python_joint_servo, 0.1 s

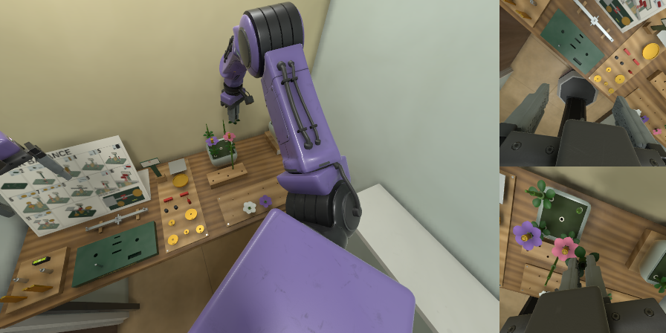R joints 139 21 -29 79 26 -62 -22, 515 -542 252, 8 0 -100, -2 -100 0, 13. L joints 141 -7 29 62 16 -96 58, 565 38 405, 0 0 -100, 0 -100 0, 94. Torso joints 830. Base. Head -55 52. Camera 93 -62 730, 35 -50 -79, -82 -57 0
right.servo_j([2.424, 0.364, -0.503, 1.372, 0.448, -1.079, -0.380])
right.gripper.move(0.013)
left.servo_j([2.462, -0.126, 0.502, 1.090, 0.283, -1.672, 1.017])
left.gripper.move(0.094)
torso.move(0.830)
base.move(0.000, 0.000, 0.000)
head.move(-0.958, 0.911)

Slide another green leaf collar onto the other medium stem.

right.servo_j([2.293, 0.388, -0.434, 1.077, 0.503, -1.277, -0.248])
right.gripper.move(0.008)
left.servo_j([2.460, -0.127, 0.503, 1.087, 0.284, -1.674, 1.018])
head.move(-0.956, 0.911)
